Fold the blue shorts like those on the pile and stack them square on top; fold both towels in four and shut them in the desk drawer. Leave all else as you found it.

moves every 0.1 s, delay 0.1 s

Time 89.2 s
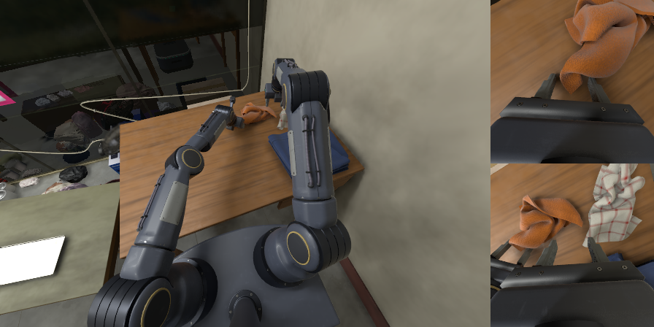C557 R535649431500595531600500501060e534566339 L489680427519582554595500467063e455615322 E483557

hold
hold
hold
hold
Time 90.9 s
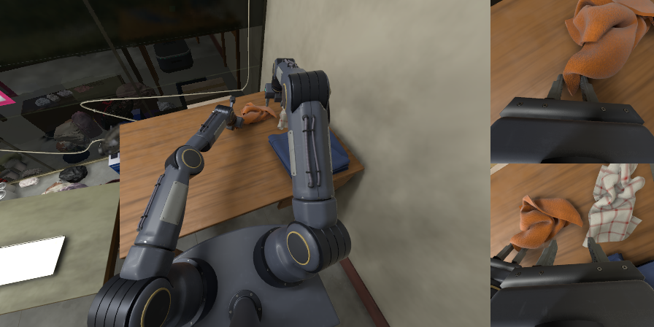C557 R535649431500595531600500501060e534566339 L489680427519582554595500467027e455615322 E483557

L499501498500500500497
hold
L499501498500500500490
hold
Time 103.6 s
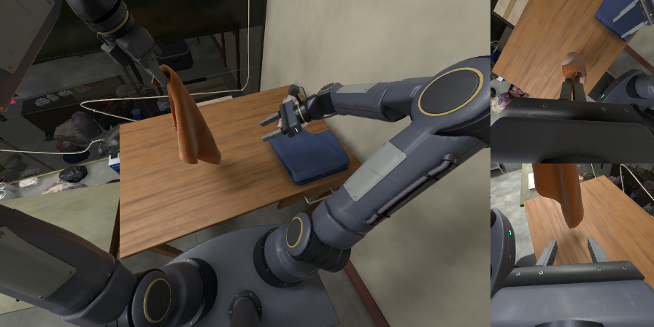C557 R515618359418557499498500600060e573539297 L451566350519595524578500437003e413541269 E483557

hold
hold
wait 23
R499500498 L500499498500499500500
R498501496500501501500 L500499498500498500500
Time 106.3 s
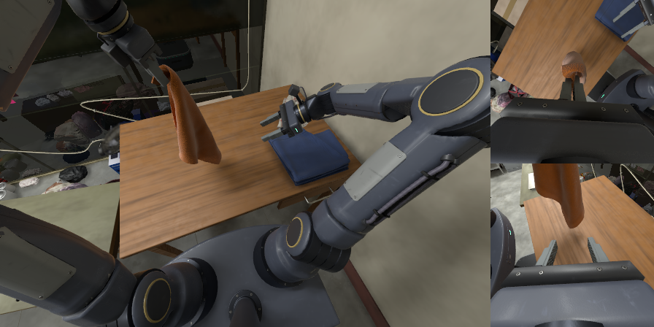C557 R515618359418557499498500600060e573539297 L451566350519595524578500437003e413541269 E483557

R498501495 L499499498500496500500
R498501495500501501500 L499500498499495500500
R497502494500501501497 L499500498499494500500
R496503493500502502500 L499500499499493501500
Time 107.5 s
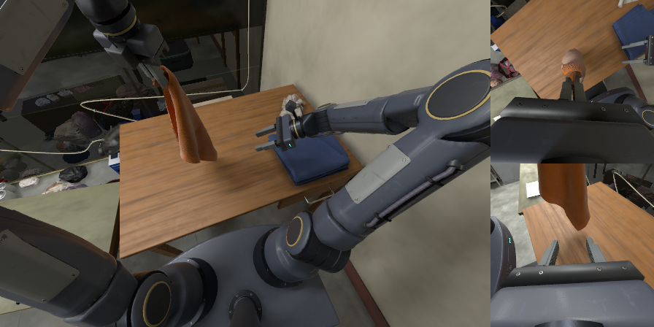C557 R509623351414551505506500600051e573538294 L450566350508596525596500471003e416539268 E483557

R494504490500502503500 L498500497498484500500
R495504491500502502500 L499500498498484500500
R494504491501502502497 L498500498498484501500
R494504491501502502500 L498500497498484501500
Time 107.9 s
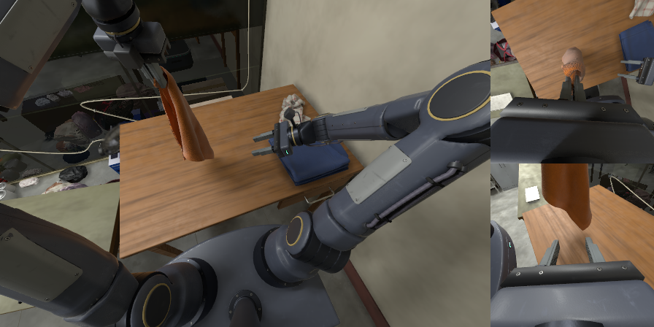C557 R507625347413548508510500600048e573538293 L449567349502597523600500494003e418538268 E483557

R495504491500502502500 L498500497498483500500
R495503491500502502500 L498500497499483499500
R495503492500502502500 L498500497498483500500
R496503493500502502500 L498499497498483500500
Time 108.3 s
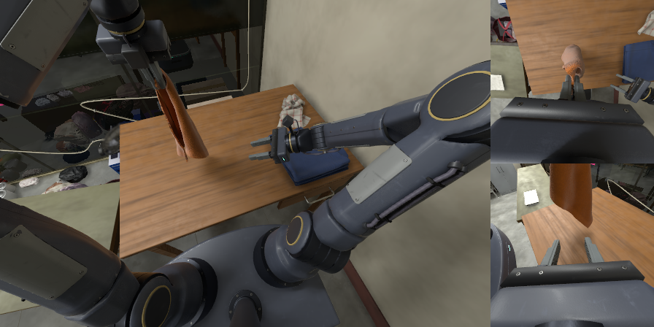C557 R505627344411545511513500599048e574538293 L448567348496598520598500519003e421538269 E483557

R497502494501502502497 L498500498498482499500
R497501494 L498500497498482499500
R497501495 L498500497498483499500e502502506
R498501496500500500500 L498500497499483499500
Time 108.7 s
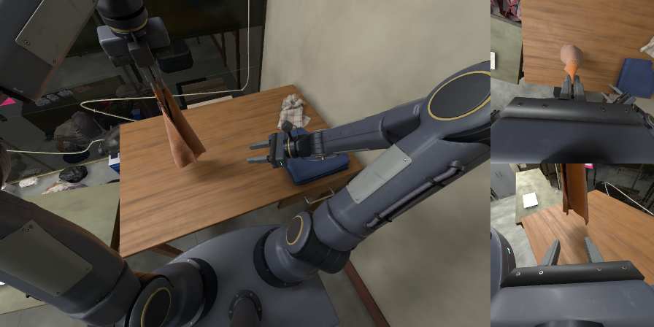C557 R503628342411543514515500599048e574538294 L448567348492599515590500544003e423538271 E483557

L497500498499482499500
R499500499500501501500 L498500497498483499500
L498500497498483499500
R500499499500500500500 L498500497499483499500
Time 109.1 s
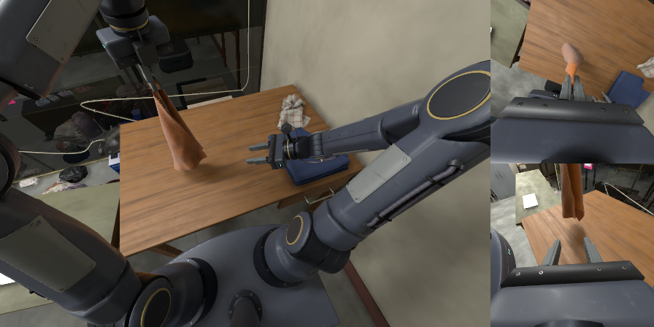C557 R503629341410542514516500599045e574538294 L447568347491599511575500566003e424538273 E483557

L498500497499484498500
L498500497499485498500
L498500498499485499500
L498500498499485499500
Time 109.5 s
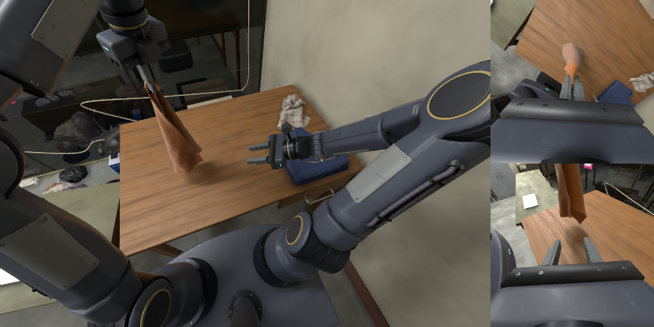C557 R503628341410542514516500599045e574538294 L446568347491599507558500582003e426538274 E483557

L499500497499485498500
L499500497499486498500
L498499498500487499500
L498499498500488499500
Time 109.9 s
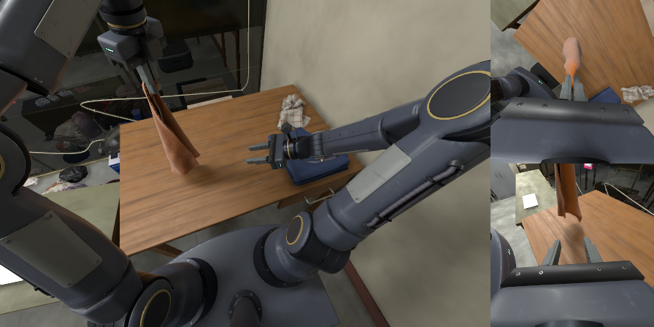C557 R503628341410542514516500599045e574538294 L446568346492600503539500592003e427539275 E483557

L498500497500489499500
L499500497500490499500
L499499498500492499500
L499499498500492499500
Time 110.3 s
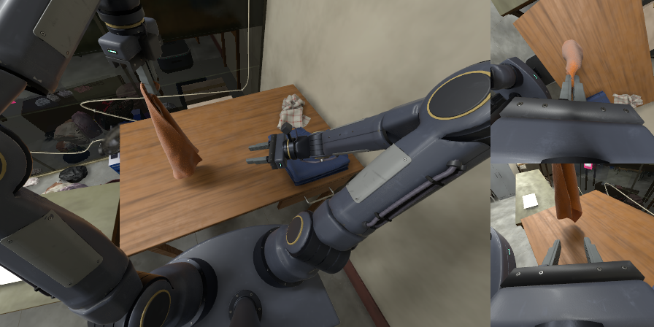C557 R503628341410542514516500599045e574538294 L445568346493600502524500597003e427538275 E483557

L499500498500493499500
L499500498500494499500
L499499498500496499500
L499499499500497500500
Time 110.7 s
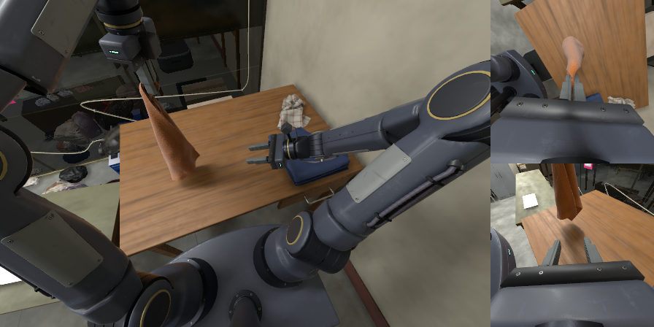C557 R503628341410542514516500599045e574538294 L445568345495600501514500599003e427538275 E483557

L500499499500498500500
L500500499
hold
hold
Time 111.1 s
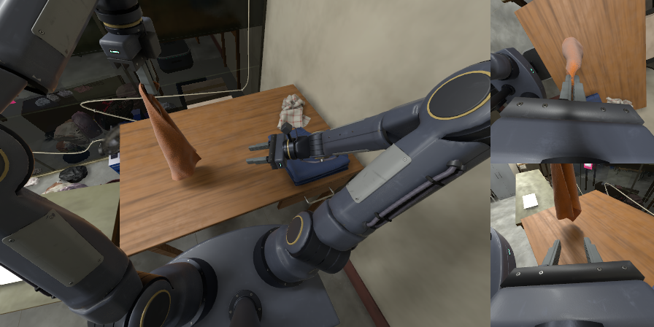C557 R503628341410542514516500599045e574538294 L445569346495600501512500599003e427538275 E483557

hold
L500499498
hold
hold
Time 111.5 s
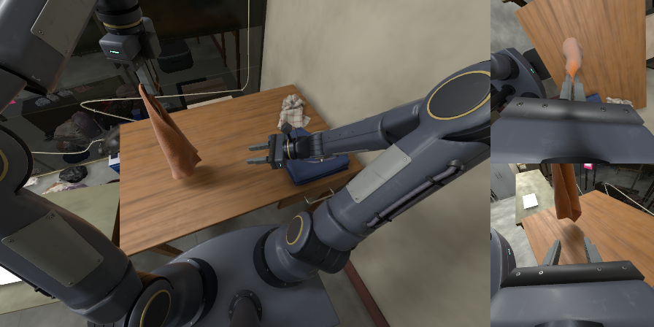C557 R503628341410542514516500599045e574538294 L445568345495600501512500599003e427538275 E483557

hold
hold
hold
hold
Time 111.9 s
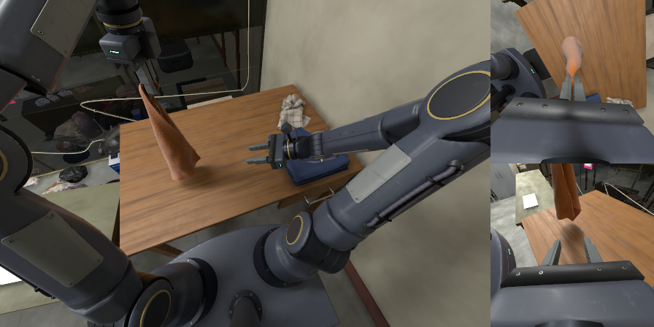C557 R503628341410542514516500599045e574538294 L445568345495600501512500599003e427538275 E483557

hold
hold
hold
hold
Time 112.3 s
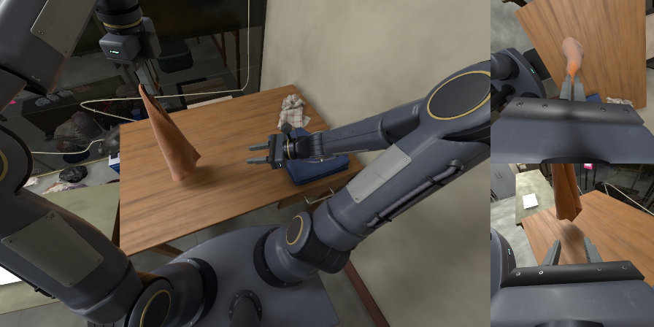C557 R503628341410542514516500599045e574538294 L445568345495600501512500599003e427538275 E483557

hold
hold
hold
hold
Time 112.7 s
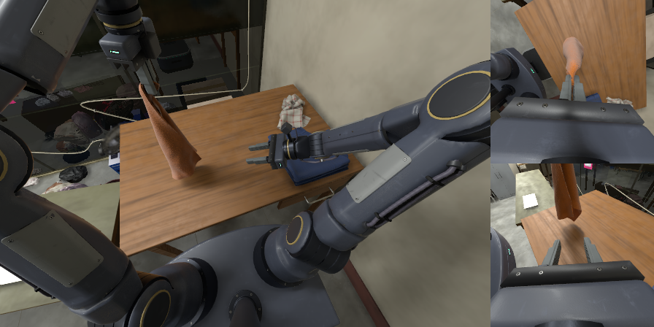C557 R503628341410542514516500599045e574538294 L445568345495600501512500599003e427538275 E483557

hold
hold
hold
hold
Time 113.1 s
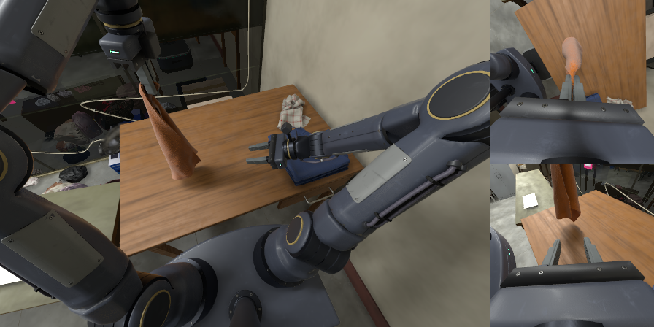C557 R503628341410542514516500599045e574538294 L445568345495600501512500599003e427538275 E483557

hold
hold
hold
hold
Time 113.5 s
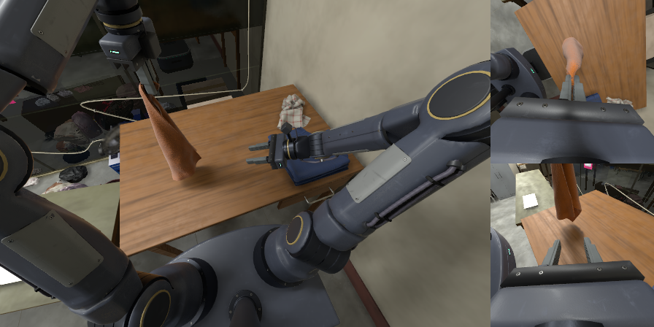C557 R503628341410542514516500599045e574538294 L445568345495600501512500599003e427538275 E483557

hold
hold
hold
hold
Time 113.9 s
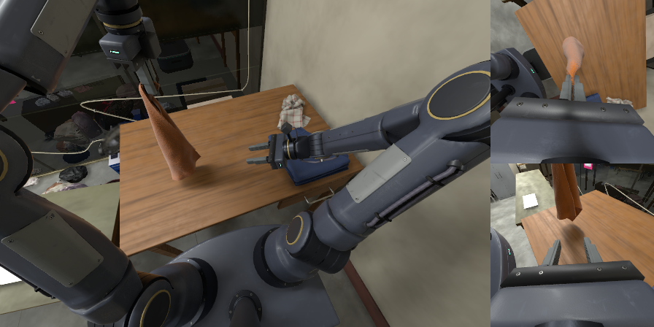C557 R503628341410542514516500599045e574538294 L445568345495600501512500599003e427538275 E483557

hold
hold
hold
hold
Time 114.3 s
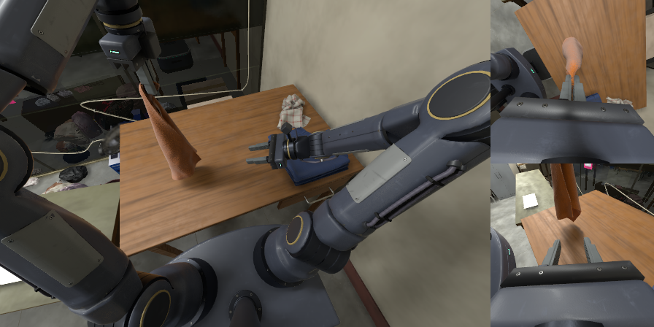C557 R503628341410542514516500599045e574538294 L445568345495600501512500599003e427538275 E483557

hold
hold
hold
hold
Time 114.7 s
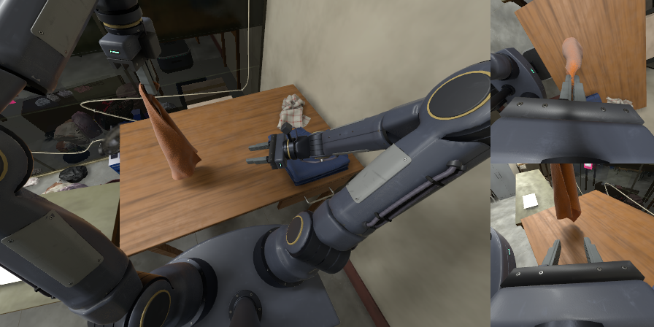C557 R503628341410542514516500599045e574538294 L445568345495600501512500599003e427538275 E483557

hold
hold
hold
hold
